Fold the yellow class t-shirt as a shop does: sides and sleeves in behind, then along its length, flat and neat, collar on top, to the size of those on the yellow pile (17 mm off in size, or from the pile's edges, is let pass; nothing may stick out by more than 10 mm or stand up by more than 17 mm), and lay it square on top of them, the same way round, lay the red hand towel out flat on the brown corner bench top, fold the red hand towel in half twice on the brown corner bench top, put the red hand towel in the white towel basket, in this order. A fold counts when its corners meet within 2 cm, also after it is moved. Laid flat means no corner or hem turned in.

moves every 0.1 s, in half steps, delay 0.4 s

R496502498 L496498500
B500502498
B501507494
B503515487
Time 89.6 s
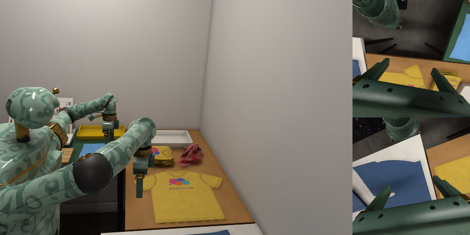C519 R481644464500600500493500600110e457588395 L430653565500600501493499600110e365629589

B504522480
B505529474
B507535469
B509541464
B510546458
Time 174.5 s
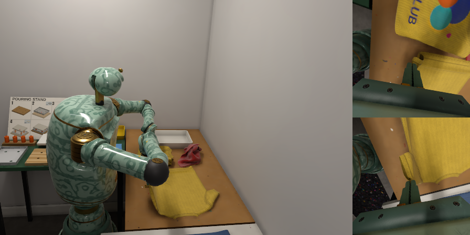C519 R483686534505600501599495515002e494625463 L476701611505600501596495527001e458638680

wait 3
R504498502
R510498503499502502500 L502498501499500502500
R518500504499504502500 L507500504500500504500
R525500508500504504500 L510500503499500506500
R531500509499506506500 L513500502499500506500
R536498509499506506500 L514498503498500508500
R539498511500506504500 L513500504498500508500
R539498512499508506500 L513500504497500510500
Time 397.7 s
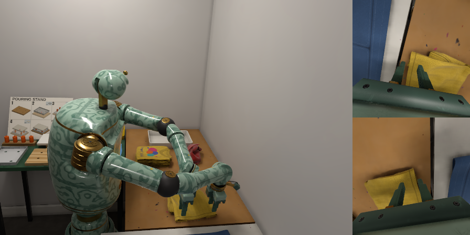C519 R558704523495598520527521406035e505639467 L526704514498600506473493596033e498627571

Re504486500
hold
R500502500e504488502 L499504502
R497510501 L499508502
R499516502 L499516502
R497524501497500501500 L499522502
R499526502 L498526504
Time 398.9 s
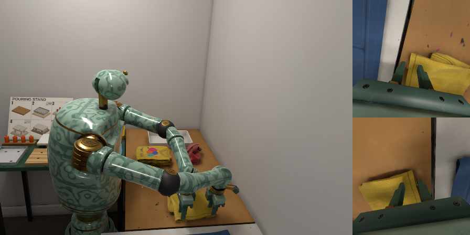C519 R558711523494598519527520406035e505640469 L526710515498600506474493596033e497631571

R499510502 L498514499501498498500e495518497
R497508501498500499500 L498510499e497510496
R498506499 L498508499500500500500
R500506500 L497508501
R501506498 L499508502
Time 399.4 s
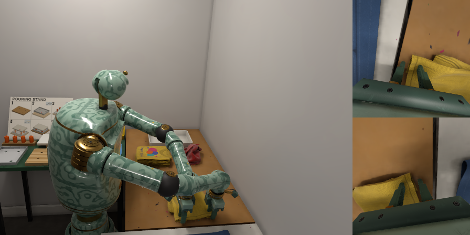C519 R558716523495598517527518405035e505642471 L526715515498600506473493596033e497636571

R501508498 L500510500
R501510498 L498512499500500500503
hold
L499512502
hold
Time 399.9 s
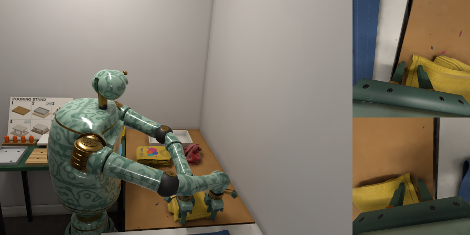C519 R557717523495598517527517405034e504643472 L526716515498600507473493596033e496637570

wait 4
Le501494498
L497512501e500484496
R500510500502500501495 L497512501499500502494e499488493
R501510503504500502500 L497512505501500503500
R500510504 L496514503501500503500
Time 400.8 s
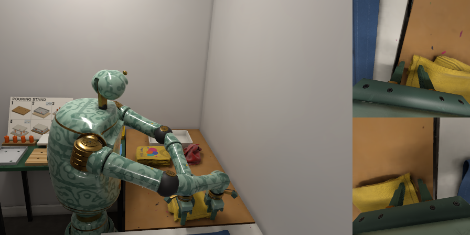C519 R557717523495599516527517405034e505643472 L526716515499600507473493596035e496636569

R499510506 Le497496492
Le496488489
R499510506504500500495 L496514503499500502496
R498510508506500501500 L496514504501500503500
R497510510508500502495 L496514503501500503495e497504492
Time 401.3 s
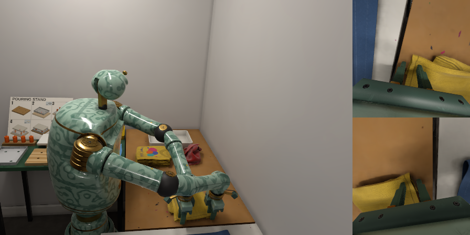C519 R557717523495598517526518405030e504643472 L526716515498600509473491596029e496634568

R496510512 L496514503501500503500
R496510512508498502495 L496514503501500503496
R497510514512498504500 L497514505501500503500
R498510513512500504495 L497514505501500503495
R497512514512500504500 L496514507e503518508
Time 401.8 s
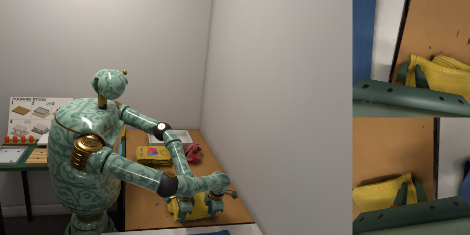C519 R557717523495598519526520406021e504643471 L526716516498599511473489596021e495631565

R498510513512500504496 L497514505499500502496e505520513
R497510514510500503500 L496512507e505516513
R497510514506500501497 L497512505500500500497e504512511
R496510516 L498512508e504512511
R498508508503500499503 L498512508
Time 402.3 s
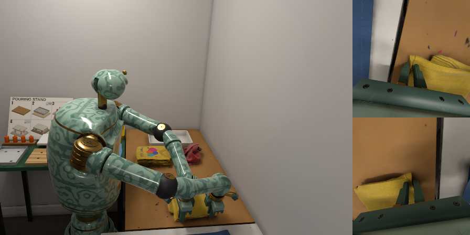C519 R557717524492596526526527407009e504644471 L526716517497599513473487596010e495632566

hold
R499508502502500501500
hold
hold
hold
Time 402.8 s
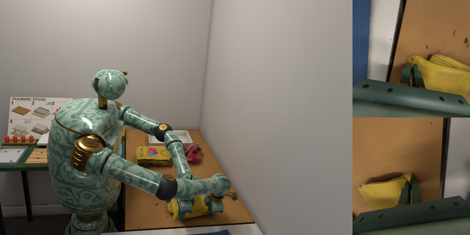C519 R557717526492595530526530408006e504646470 L525716517497599513473487595007e496634568

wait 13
R499506502500500500495 L499506502
R499502502 L499502502
L499502502499500502500e501510507
L499502502499500502490
R497500501 L499500502
R497496501 L499498502
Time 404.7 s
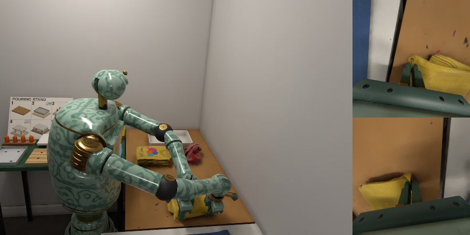C519 R557717526492595530526531408004e503646470 L525716517497599513473487595007e496633568

R497490501 L498492504498500499500
R499486502 L497488505
R499480502 L498484508498500499500
R497476501 L498480508498500499500
R496472503 L498474508
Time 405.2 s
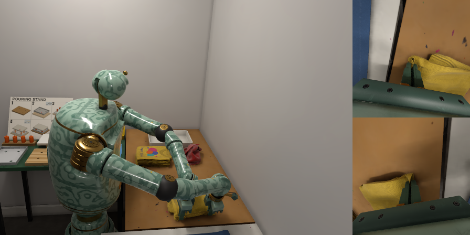C519 R556716526492595530526531409003e504645469 L525715518497599512474487596004e497633570

R496470507 L496470509497500501500
R497464510497500501500 L497464510496500500500
R496460512 L498460513
R495458515 L496458513498500499500
R493458514498500499500 L495458515498500499500
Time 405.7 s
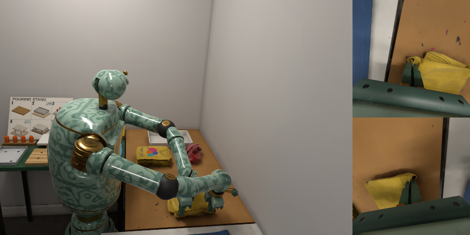C519 R556711527492595530526531408003e504642468 L525711519497599511473489596004e499630573

R495460515 L496460518498500499500
R494460517 L495462520497500501500
R491462522 L494462521497500501500
R492460525498500499500 L495460524498500499500
R492460525 L494460526498500499500
